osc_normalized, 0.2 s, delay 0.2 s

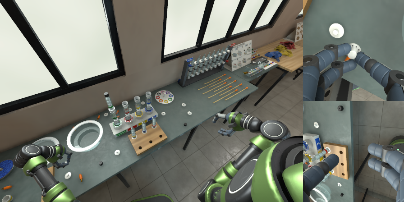R 391 -432 1108, 37 17 -91, -83 -38 -41, 41, tips 0 -29 145, 12 28 147, -12 28 147. L 435 447 889, -9 2 -100, 74 -67 -8, 0, tips 0 10 145, 12 -12 148, -12 -2 144. Base. Camera 110 -15 1692, 66 -12 -74, -18 -98 0

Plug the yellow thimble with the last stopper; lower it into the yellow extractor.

[0.001, 0.002, 0.001, 0.000, 0.000, 0.000, 0.35, 0.000, 0.000, 0.000, 0.000, 0.000, 0.000, 0.000, 0.000, 0.000, -0.018, 0.267, -0.043, 0.022, -0.017, 0.256, 1.00, 0.000, 0.000, 0.000, 0.000, 0.000, 0.000, 0.000, 0.000, 0.000, 0.000, 0.000, 0.000]
